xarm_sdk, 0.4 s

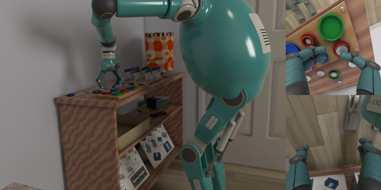R 107 -233 265, 0 1 -100, -3 100 1, 126, tips 0 -75 146, 12 74 147, -12 74 147. L 405 305 756, 1 0 -100, 38 92 0, 31, tips 0 24 127, 12 -24 131, -12 -24 131. Base. Camera -443 1325 995, 53 -82 -20, -84 -54 -3
right.set_servo_cartesian([107.3, -232.8, 265.4, 179.6, -0.1, -178.3])
right.set_gripper_position(850)
right.move_thumb(0.0, -74.9, 145.6)
right.move_index(11.5, 73.7, 146.7)
right.move_middle(-11.5, 73.7, 146.7)
left.set_servo_cartesian([404.8, 305.4, 755.8, 179.7, 0.7, 157.5])
left.set_gripper_position(208)
left.move_thumb(0.0, 24.0, 126.7)
left.move_index(11.5, -23.9, 130.8)
left.move_middle(-11.5, -24.1, 130.7)
base.move(0.0, 0.0, 0.0)

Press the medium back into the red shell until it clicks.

right.set_servo_cartesian([107.6, -232.6, 265.1, 179.6, -0.1, -178.3])
right.move_index(11.5, 73.6, 146.8)
right.move_middle(-11.5, 73.6, 146.8)
left.set_servo_cartesian([402.2, 304.8, 734.2, 180.2, 0.3, 157.5])
left.set_gripper_position(219)
left.move_thumb(0.0, 25.8, 129.6)
left.move_index(11.5, -24.0, 130.7)
left.move_middle(-11.5, -24.5, 130.6)
base.move(-0.1, -0.2, 0.0)
